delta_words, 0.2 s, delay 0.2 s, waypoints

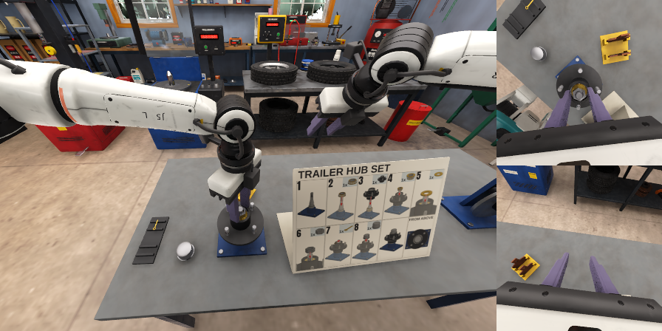R 218 257 440, -3 82 57, 100 0 5, 50. L -22 381 246, 0 100 0, 50 0 86, 40. Base. Camera 1339, 0 67 74, 100 0 0

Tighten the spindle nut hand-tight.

R right 0 L up 1 tipaway 0 close 7 B500500500
